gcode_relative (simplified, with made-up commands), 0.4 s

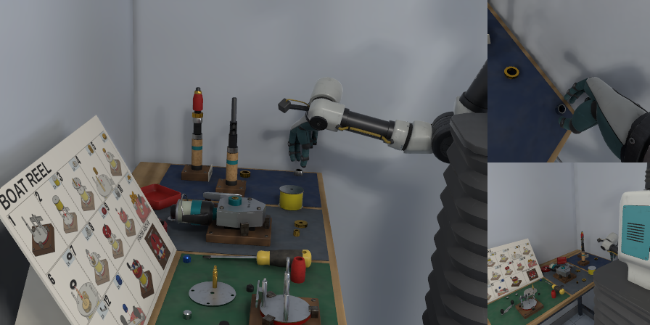R 470 -414 848, 0 0 -100, 45 -89 0, 38, tips 15 20 124, 23 73 126, 6 73 125, -10 40 66, -22 39 59. Base. Camera 368 1145 1334, 15 -94 -31, -98 -17 4

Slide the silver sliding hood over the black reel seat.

G91 G1 X0.4 Y-6.2 Z-23.7 A0.0 B0.0 C0.0 S37.7
